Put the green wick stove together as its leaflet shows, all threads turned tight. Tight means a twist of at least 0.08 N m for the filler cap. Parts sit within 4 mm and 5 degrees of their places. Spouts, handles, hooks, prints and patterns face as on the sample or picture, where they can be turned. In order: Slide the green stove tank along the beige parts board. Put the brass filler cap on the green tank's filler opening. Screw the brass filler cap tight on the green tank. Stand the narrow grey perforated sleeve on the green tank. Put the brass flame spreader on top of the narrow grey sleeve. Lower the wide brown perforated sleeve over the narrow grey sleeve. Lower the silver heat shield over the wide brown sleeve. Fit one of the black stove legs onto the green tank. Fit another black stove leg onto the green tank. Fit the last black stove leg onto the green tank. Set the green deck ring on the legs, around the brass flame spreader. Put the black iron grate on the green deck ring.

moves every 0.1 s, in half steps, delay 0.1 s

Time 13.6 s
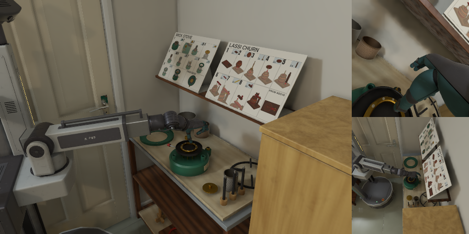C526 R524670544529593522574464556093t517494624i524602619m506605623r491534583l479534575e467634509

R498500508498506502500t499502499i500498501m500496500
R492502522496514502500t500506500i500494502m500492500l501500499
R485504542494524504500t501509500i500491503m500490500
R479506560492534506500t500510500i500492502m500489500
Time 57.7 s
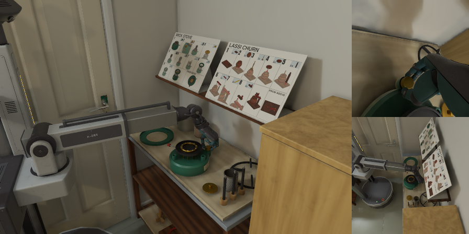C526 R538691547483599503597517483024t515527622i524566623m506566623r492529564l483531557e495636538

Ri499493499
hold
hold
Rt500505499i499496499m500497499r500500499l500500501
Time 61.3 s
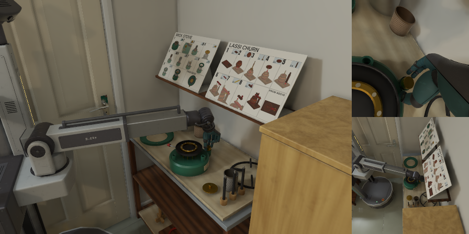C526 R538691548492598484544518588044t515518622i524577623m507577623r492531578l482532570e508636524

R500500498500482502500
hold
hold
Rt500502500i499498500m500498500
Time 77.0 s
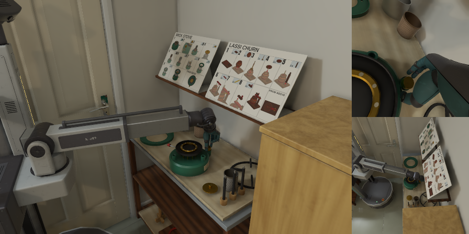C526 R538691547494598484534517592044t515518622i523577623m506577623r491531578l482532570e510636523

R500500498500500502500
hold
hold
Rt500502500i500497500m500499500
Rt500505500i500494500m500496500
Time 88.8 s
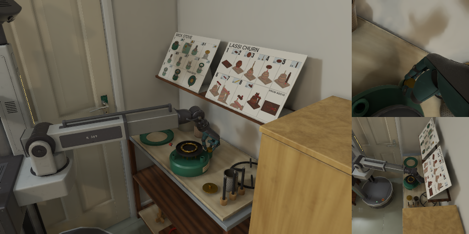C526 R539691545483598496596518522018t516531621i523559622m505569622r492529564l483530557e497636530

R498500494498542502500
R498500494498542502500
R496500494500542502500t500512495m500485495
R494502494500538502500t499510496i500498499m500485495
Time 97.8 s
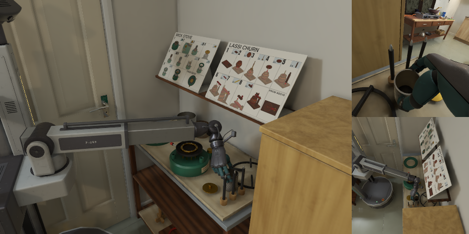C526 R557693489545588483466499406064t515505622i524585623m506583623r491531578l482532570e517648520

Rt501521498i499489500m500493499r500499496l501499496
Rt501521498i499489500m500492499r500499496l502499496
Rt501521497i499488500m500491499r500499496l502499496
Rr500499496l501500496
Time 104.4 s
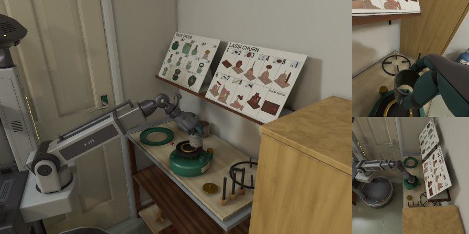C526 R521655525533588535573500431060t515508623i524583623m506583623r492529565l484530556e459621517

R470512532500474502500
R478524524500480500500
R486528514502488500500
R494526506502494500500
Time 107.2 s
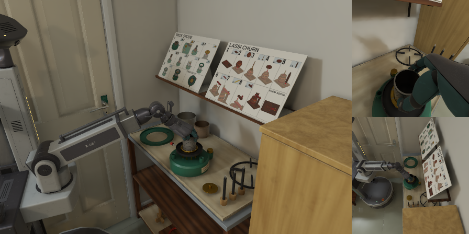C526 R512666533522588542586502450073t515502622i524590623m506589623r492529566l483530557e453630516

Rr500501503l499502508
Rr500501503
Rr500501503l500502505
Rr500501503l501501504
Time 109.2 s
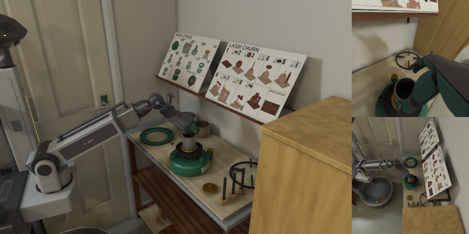C526 R512655533522588542586502450082t515499622i524596622m506596623r492532578l482532570e453621516

Rt501495500i495505498m498465492
Rt501493500i494507497m499453480
Rt500493500i494506497m501457471
Rm502476478
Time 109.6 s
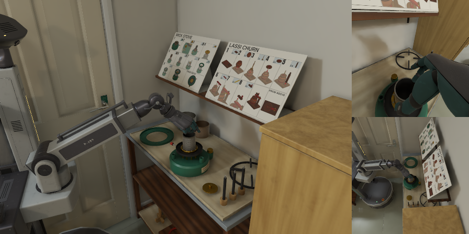C526 R512655533522588542586502450070t515493622i518601620m504555611r492532578l482532570e453621516

Ri498501499m501490488
Rm500496492
Rm500497494
R504500490t500505500i500497501m500498494
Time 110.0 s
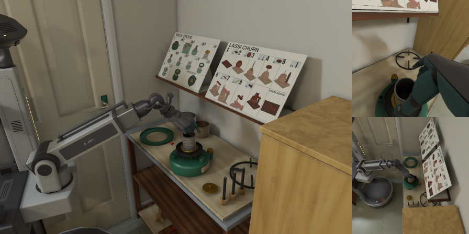C526 R512655533522588542586502450066t515490622i515603618m506538591r492532578l482532570e453621516

R504502476500504500500t500508500i500494502
R507504458498506500500t500511500i500491503
R511506442498508500500t500511500i500492502
R513512428500512500500t500511500
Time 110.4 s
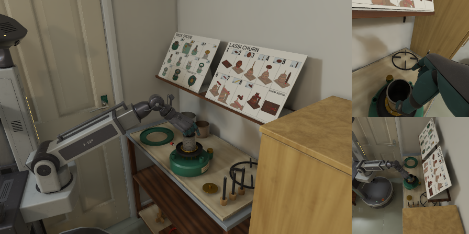C526 R513656528523588541585502448054t515498622i515598620m506536587r492532578l482532570e453621513

R515520416500514500500t500511500i500495501
R519532412498516500500t500510500i500495501
R521544414498516502500t500507500i499492501
R521552418498516500500t500505500i499491501
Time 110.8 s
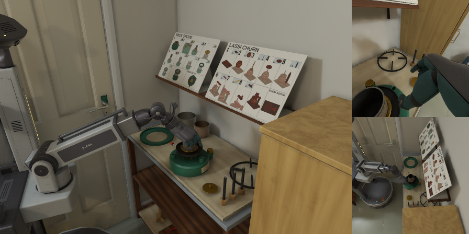C526 R517661508527589538579502439036t515512622i515589622m506536587r492532578l482532570e455625502

R521558422498516500500t500504500i500490501
R523564428498516500500t500504500i500489501
R525568432498514500500t500504500
R527572440496514500500t500505500i500498500
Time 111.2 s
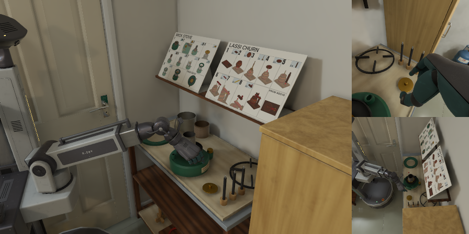C526 R521674492531589534572502430024t515518622i515577623m506536586r492532578l482532570e459635492

R527574448496514500500i500500499
R527570460498510500500t500499500i500498500
R526560476498508500500t501500500
R522548492t500501500i500498500
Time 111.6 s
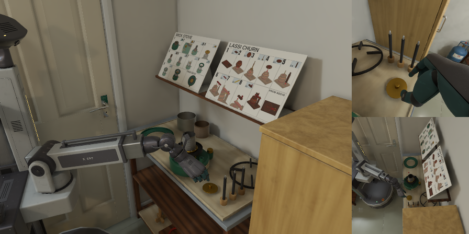C526 R527689481534589530566501425020t515520622i515575623m506536587r492532578l482532570e464647486

R518536502
R512520504500502500500
R506508504
hold
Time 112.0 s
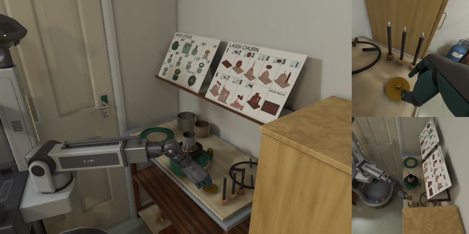C526 R530696481534589529564500423018t515522622i515573623m506536587r492532578l482532570e467654486

hold
R500500500
R504506504
R510518508
R516526512500498500500
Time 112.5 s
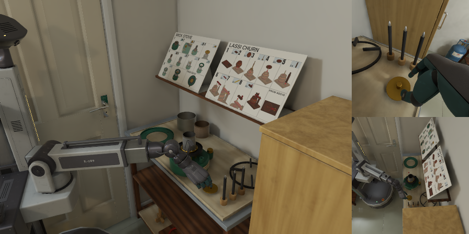C526 R530697482535589529564500423018t515522622i515573623m506536587r492532578l482532570e467654486

R516528514
R514526512
R514522510
R510518508
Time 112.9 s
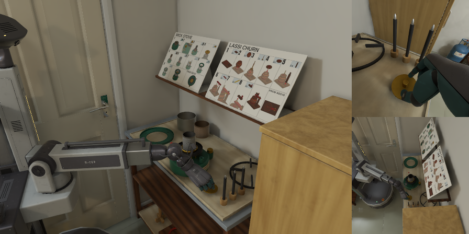C526 R533702485534589529565500424018t515522622i515573623m506536587r492532578l482532570e470659488

hold
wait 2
Rt500501500i500499500
Rt500504500i500495500
hold
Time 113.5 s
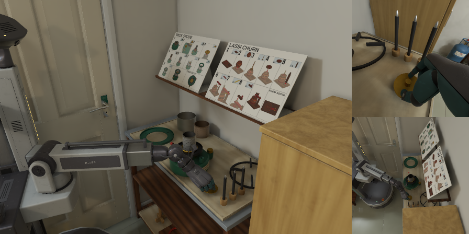C526 R534704485534589529565500424017t515522622i515572623m506536587r492532578l482532570e471661489

Rt500504500i500495500
Rt499504500i500494499
Rt499504500i500494499
Rt499504500i500497500
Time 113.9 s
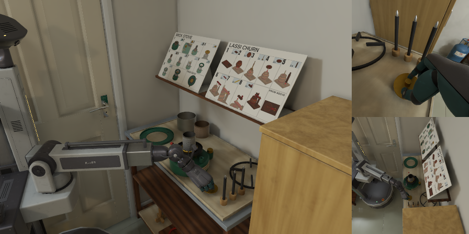C526 R534704485534589529565500424008t516527622i515565622m506536587r492532578l482532570e471661489

Rt500505500i500502500
Rt500505500i500505501
Rt500505500
Rt499505500
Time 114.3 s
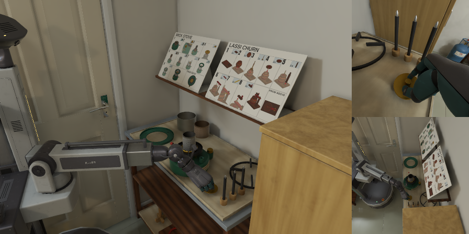C526 R534704485534589529565500424004t516531622i516566623m506536587r492532578l482532570e471661489

Rt499505500
Rt499504500
Rt500503498i500494499
Rt500509496i501487498m501499497r500499497l501499498
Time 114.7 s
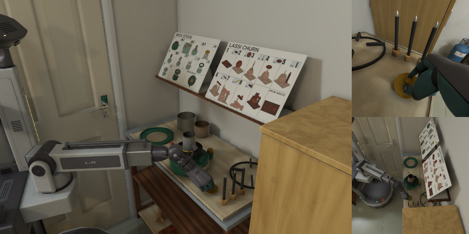C526 R534704485534589529565500424001t516536622i516568623m506536587r492532578l482532570e471660489

Rt501515493i502481495m501498496r500499496l502499496
R502500500t501513495i502485497m500498496r500499496
Rt501514494m500498496r500499496l502500496
Rt502515494i502486496m500498496r500499496l501499496
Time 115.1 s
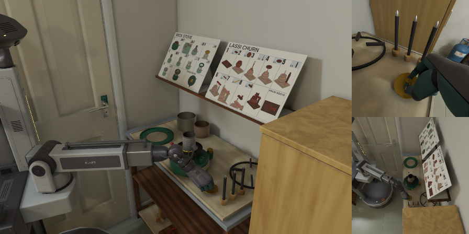C526 R534704485534589529565500424000t515538621i516563622m506534583r492531574l483531566e471661489

Rm500499496r500499496l501499496
Ri502485496m500499496r500499496l501499496
R502498500t502516493m500499496r500499496l501500496
R502484500i502484496m500499496r500499496
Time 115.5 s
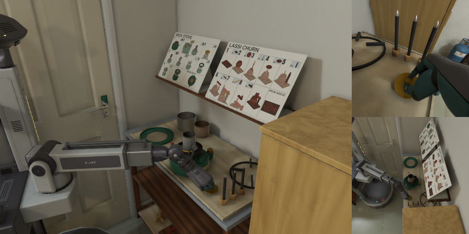C526 R534704485534589529565500424000t515538621i516563622m507533578r492529570l483530561e471661489

R500466500m500499496r500499496l500500498
R496448506500498500500i503483496m500499496r500500496l500500498
R494432516500496500500
R486420528500492500500m500500497r500500497
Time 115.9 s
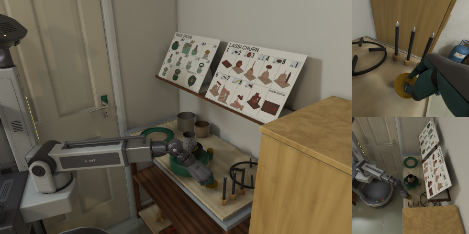C526 R534696486534589530565500424000t515538621i516563622m507532573r492529566l483530557e471655489

R480414538500490500500
R477414546500488500500
R475418552500486500500
R473420556502486500500
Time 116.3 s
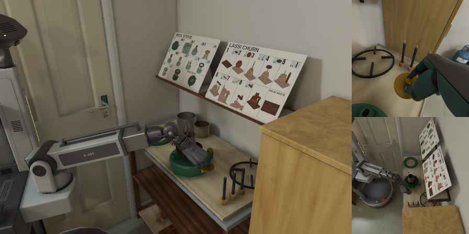C526 R529677495532589532571500429000t515537621i517562622m507532571r492528564l483530557e467640494

R471422560502486500500m500501499
R471428564500484500500
R469434568500484500500
R469440574500486500500
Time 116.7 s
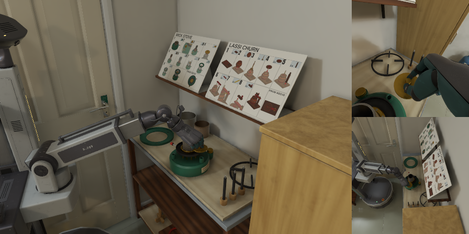C526 R522661508528589535578500438000t515537621i517562622m507533570r492528564l483530556e462627501

R467446578500486500500
R469458576502486502500
R471470570502486502500
R477492558502488500500t503516493
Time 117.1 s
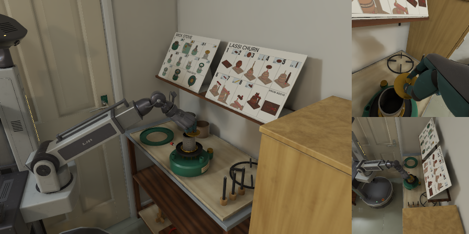C526 R515650525524589538584500446000t515537621i517562622m507533570r492528564l483530556e456617511

R481510544500492500500
R490522526
R498522512502498500500
R500516504
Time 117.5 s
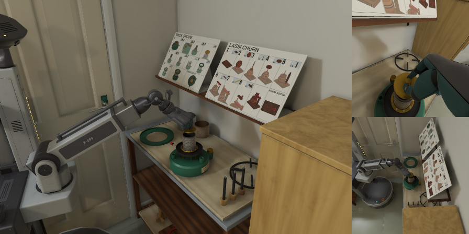C526 R511652533523589539586500450000t516537621i517562622m507533570r492528564l483530556e452618518

hold
hold
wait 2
R504508498498500502500t503517493i501486496
R506516496496500504500
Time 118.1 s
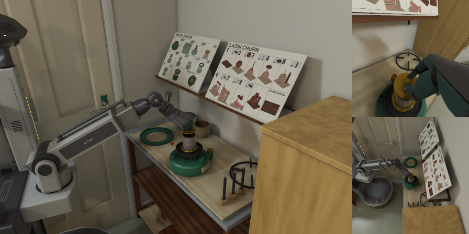C526 R511654534522589539587500450000t516537621i517562622m507533570r492528564l483530556e452620518

R504518498496500504500
R502514498
R502512500
R502512500
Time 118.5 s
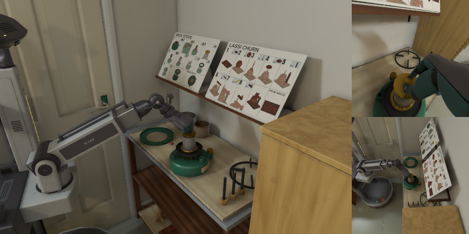C526 R511657533521590537587501450000t517537621i516562622m507533570r492528564l483530556e453621518

hold
hold
R502500498
hold
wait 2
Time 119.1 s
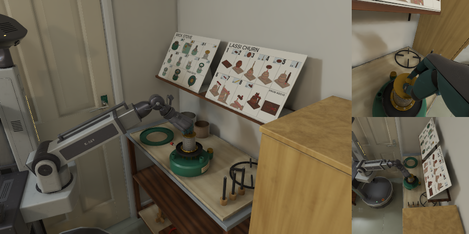C526 R512659533521590537587501450000t517537621i516562622m507533570r492528564l483530556e453623518

Rt501509497i501493499
Rt501500500i500501500r500500501
Rt500499500r500500501
Rr500500499
Rt500500499i500501500r500500499
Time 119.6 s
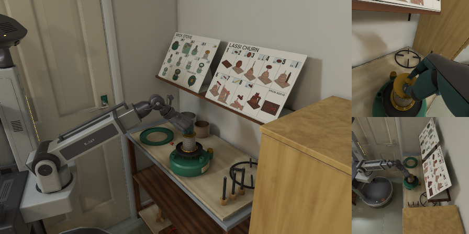C526 R512659533521590537587501450000t517535622i516564622m507533570r492528565l483530557e453623518

Rt500499499
Rt500495500i499505501m500500501r500500501l500500501
Rt499490500i499507500m500502505r499501506l500500506
Rt499492500m500501510l500499507
Rt499495500i500502500m500500509l499501509
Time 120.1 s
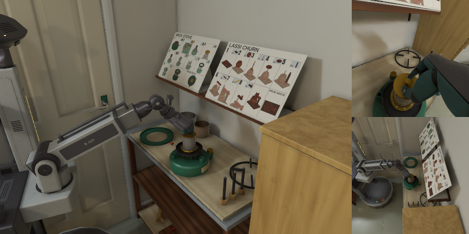C526 R512659533521590537587501450008t516528621i515569623m507534573r492529569l483530560e453623518

Rm500502509r500501503l500501505
Rm500502507r500501503l500501504
Rm500501504r500501503
Rm499501503r499501503l500501502
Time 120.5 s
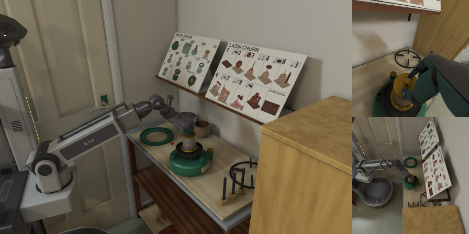C526 R512659533521590537587501450013t516525621i515570623m507535585r492530574l482531566e453623518

Rr499501503l500501502
Rl500501502
Rl500501502
R502496500r500500501l500501502
R502484500
R502474500
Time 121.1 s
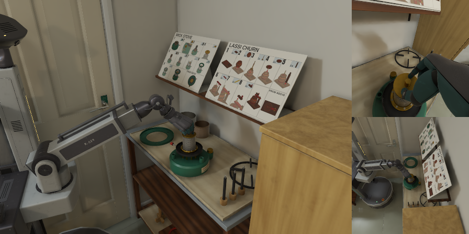C526 R512658533521590537587501450013t516525621i515570623m506536586r491531578l482532569e453622518

R502468500l501500501
R502468500
R502476500
R502486498
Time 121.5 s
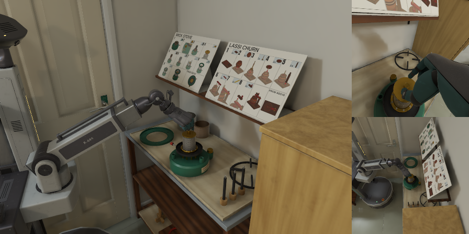C526 R512652533521590537587501450013t516525621i515570623m506536586r491531579l482532570e454617518

R502494498
R502498500
hold
hold
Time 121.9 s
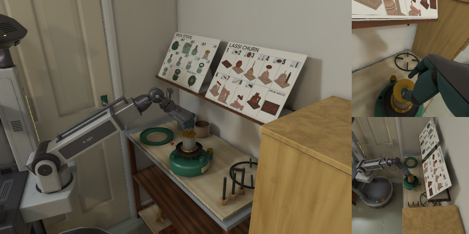C526 R512650533521590537587501450013t516525621i515570623m506536586r491531579l482532570e454615518

Rt499498501i500504500m500501501
Rt499484504i500521499m499509511r500502504l500501502
Rt499463500i500545489m498536526r497522527l498507515
Rt500450489i504551479m498569523r493561536l491538532
Rt499456482m499577508r495584521l485572520
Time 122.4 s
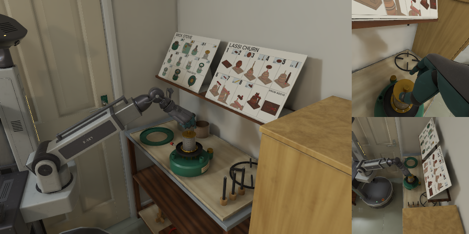C526 R512650533521590537587501450046t514509625i515591622m505548600r490536587l482533575e454615518

Rt499473483i504520485m500557494r498574497l488581491
Rt500488490i503508493m500527492r503542487l495554479
Rt501496495i502504496m500513492l500523480
Rr501509493l501507491
